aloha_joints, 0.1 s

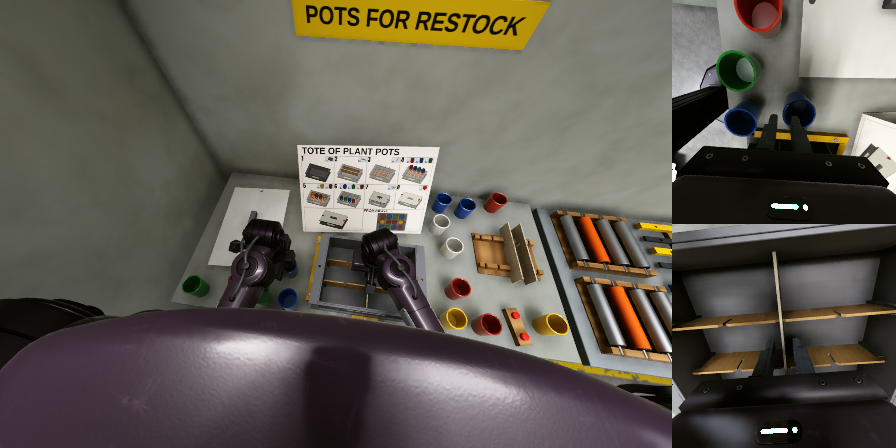R joints -7 4 -29 101 -1 -93 -149, 367 -60 47, 0 -1 -100, 0 100 -1, 25. L joints -22 6 -11 121 11 -98 -89, 331 190 98, 0 0 -100, 100 -1 0, 18. Torso joints 878. Base. Camera 120 9 752, 50 7 -86, 13 -99 0
[-0.388, 0.108, -0.190, 2.117, 0.198, -1.712, -1.556, 0.17, -0.122, 0.075, -0.509, 1.762, -0.025, -1.617, -2.598, 0.22, 0.878, 0.000, 0.000, 0.000]

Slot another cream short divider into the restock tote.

[-0.389, 0.108, -0.190, 2.118, 0.198, -1.712, -1.555, 0.17, -0.124, 0.074, -0.503, 1.788, -0.030, -1.641, -2.600, 0.22, 0.878, 0.000, 0.000, 0.000]
